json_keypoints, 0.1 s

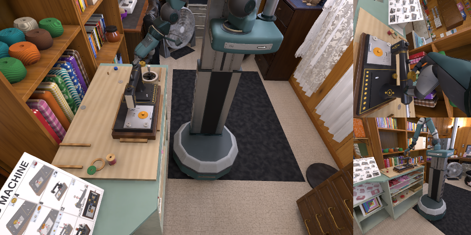R 233 -414 1120, -21 -26 -94, 72 -69 3, 13, tips 17 27 107, 17 65 108, 7 45 63. Base. Camera 954 -258 1606, -66 0 -75, -2 100 2
{"arm": {"points": [258.1, -382.7, 1233.1, 221.4, -402.5, 1119.4, 244.9, -425.2, 1120.5], "thumb": [17.1, 27.5, 106.8], "index": [17.4, 64.9, 108.1], "middle": [6.5, 45.3, 62.9]}, "base": [0.0, 0.0, 0.000]}

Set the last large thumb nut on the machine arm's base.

{"arm": {"points": [258.7, -379.0, 1224.1, 226.8, -403.4, 1110.6, 241.3, -417.2, 1111.2], "thumb": [17.1, 35.5, 102.7], "index": [19.1, 55.0, 104.1], "middle": [6.6, 45.3, 63.0]}, "base": [0.1, 0.0, 0.000]}
